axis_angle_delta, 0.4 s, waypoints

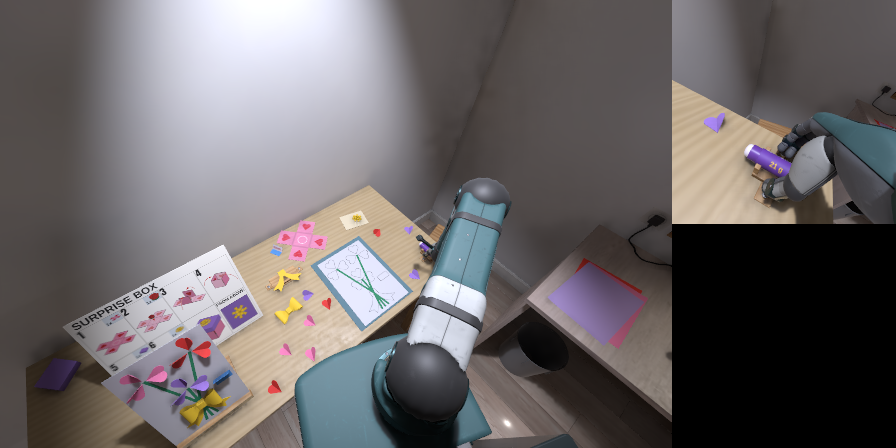R 502 -384 30, 34 13 -93, 35 -94 0, 44, tips 15 17 125, 21 75 125, 4 76 125. Base. Camera 13 152 962, 61 -17 -78, -28 -96 0

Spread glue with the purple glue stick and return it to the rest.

position: 0.0 0.0 -0.4; rotation: -0.77 -0.04 -0.63 0.2; gripper: 4.1; thumb: 0.0 0.2 0.0; index: 0.0 -0.1 0.0; middle: 0.0 -0.2 0.0
base: 0.0 0.0 0.0
